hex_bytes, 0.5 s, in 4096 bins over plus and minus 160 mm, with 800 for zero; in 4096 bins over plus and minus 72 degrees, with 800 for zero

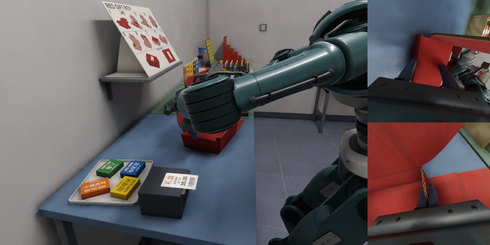R 117 434 1006, -54 78 31, 50 -1 87, 2. L 39 356 796, 18 77 62, 39 -63 67, 60. Base. Camera 453, -2 38 92, 100 4 0

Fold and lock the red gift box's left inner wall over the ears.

800800800800800800FFF7F25A47FB7338037D66A2800800800
